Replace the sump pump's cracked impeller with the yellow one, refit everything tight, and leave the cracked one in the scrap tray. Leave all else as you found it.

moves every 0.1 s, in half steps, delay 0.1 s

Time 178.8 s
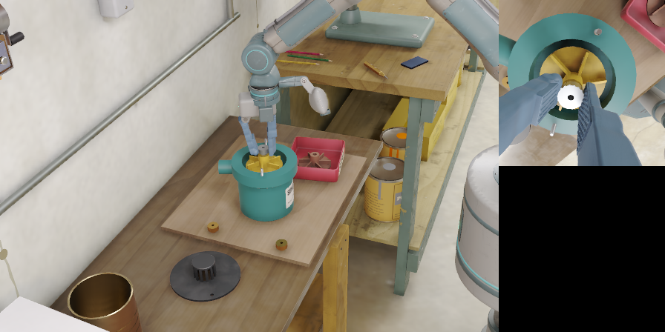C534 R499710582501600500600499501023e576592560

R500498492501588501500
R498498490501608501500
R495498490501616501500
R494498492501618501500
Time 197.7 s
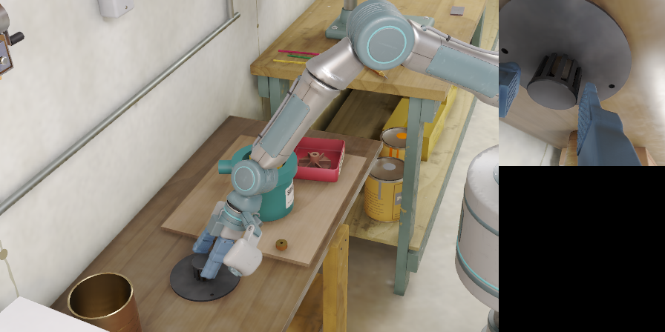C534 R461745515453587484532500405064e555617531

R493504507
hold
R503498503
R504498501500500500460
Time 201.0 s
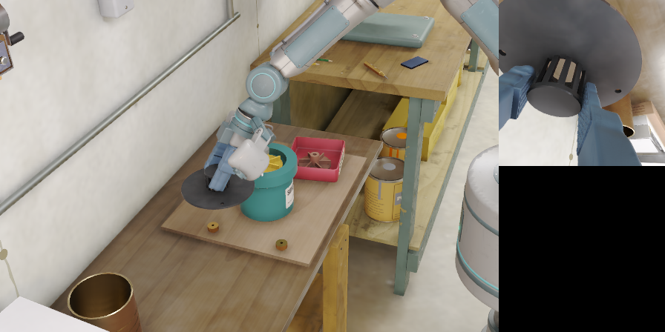C534 R471698536451587488522499402051e580586542

R560496600501518501500
R560498600501518501500
R560498600501518499500
R557498598501518499500
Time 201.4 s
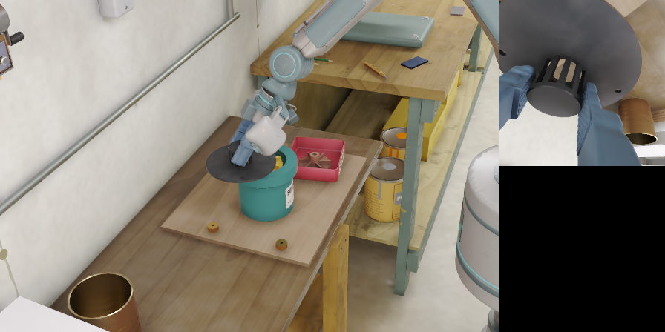C534 R483697557450586495510500400051e588580549

R551500587501518499500
R537508560500514500500
R523518534
R511528515
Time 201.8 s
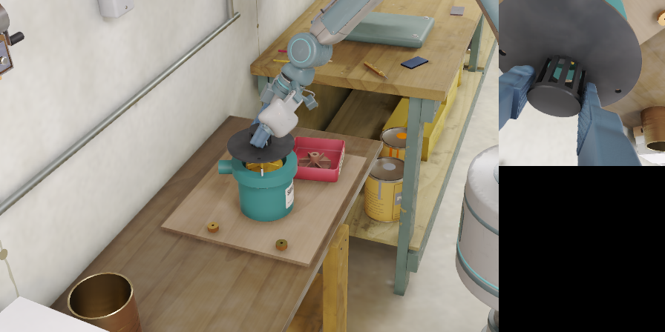C534 R493697574450587500498499400051e594578554

R504528504503502500500
R503518500
hold
hold
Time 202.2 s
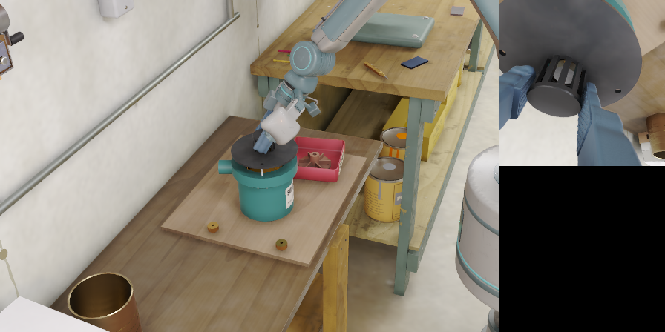C534 R494703576450587502496500400051e591579555

hold
hold
hold
R500496500
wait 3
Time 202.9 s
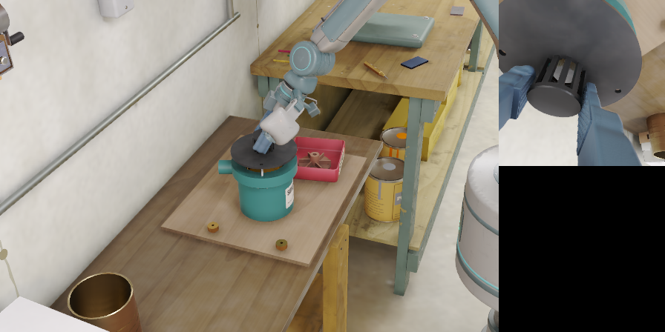C534 R494703576450587502496500400051e591579555

R504504498
R504510498
R503512500
R503508500
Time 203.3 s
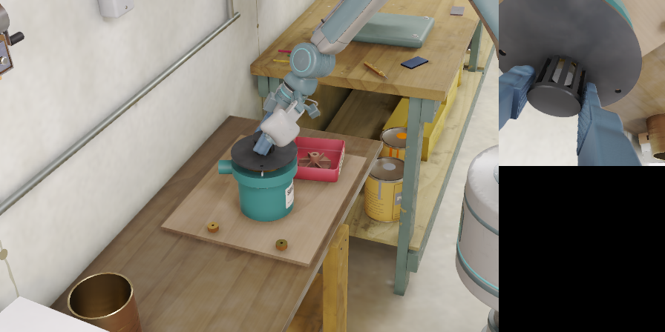C534 R494704576450587502496500400051e590580556

R503504500
R503500500
hold
hold
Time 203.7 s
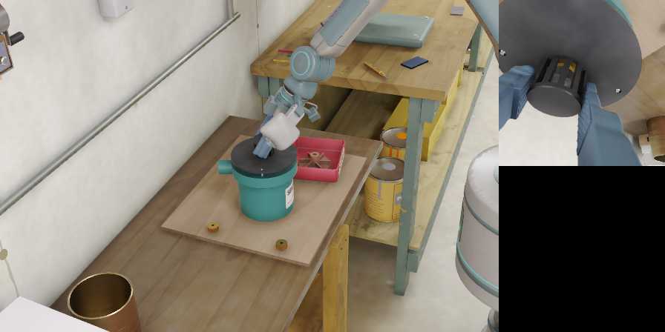C534 R494706576450587502496500400051e589581556

R503504500
R503512500
R503518500
R503516500
hold
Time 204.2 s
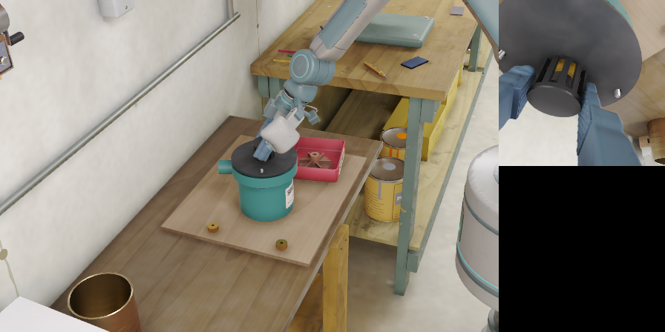C534 R494709576450587502496500400051e587582556

R504502501
hold
hold
R503500500
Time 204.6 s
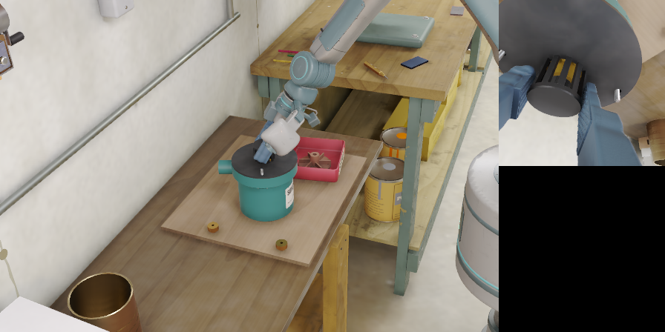C534 R494709576450587502497500400051e587582557

R503498500500500500514
hold
hold
hold
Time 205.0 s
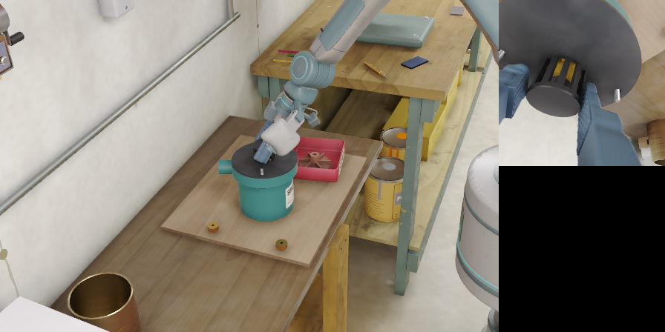C534 R494709576450587502497500400065e587582556

R503496500
R503486494
R501472490
R502450491500498500500
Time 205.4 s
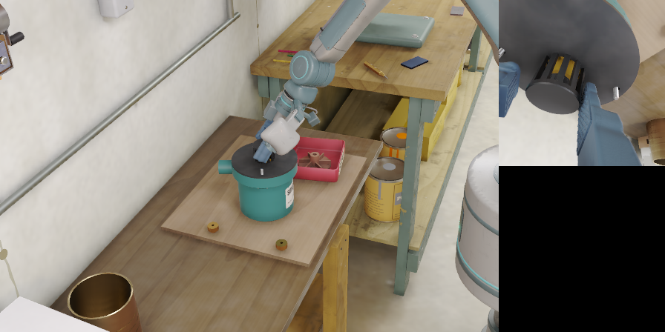C534 R494707574450587502497500400065e589581556

R500432494499500499469
R479430487495504493500
R455444475494508486500
R430468464495510482500
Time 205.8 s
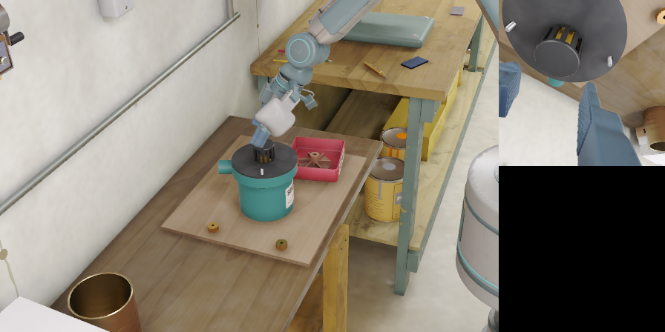C534 R489694571455589500495498400046e592579553

R417488455496512480500
R414504449496512480500
R415518451495514482500
R427542458493516481500
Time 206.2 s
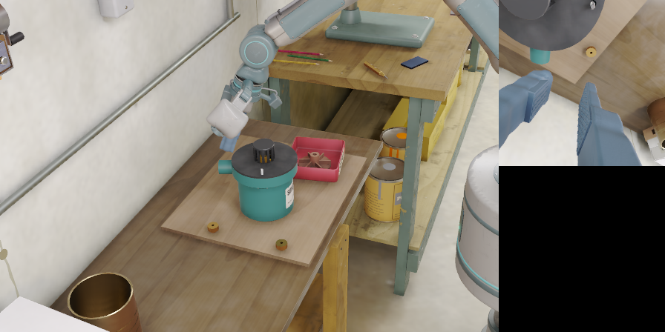C534 R473694563467594501487496401034e581586550

R442566466493520478500
R460586475495520479500
R475596483496522480500
R488600492498522482500
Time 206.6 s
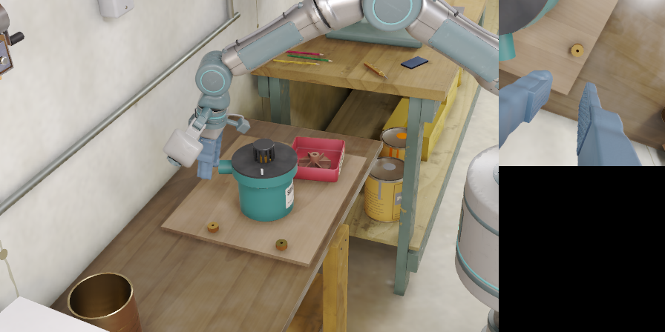C534 R461712556485599501470496405034e559610547

R496602496498522482500
R503596497498520485500
R506586500498518487500
R506562500500514492500
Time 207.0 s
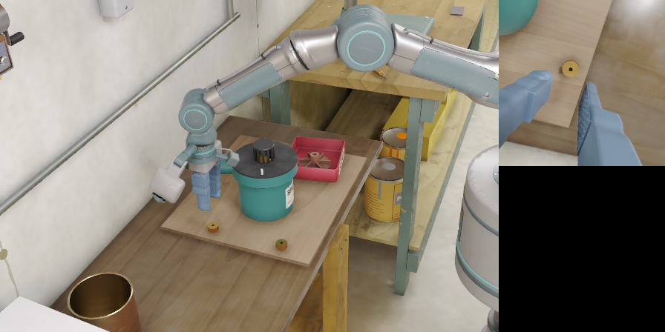C534 R461733555497600500456499410034e550628547

R504540501500510494500
R504516501
R504504501
hold
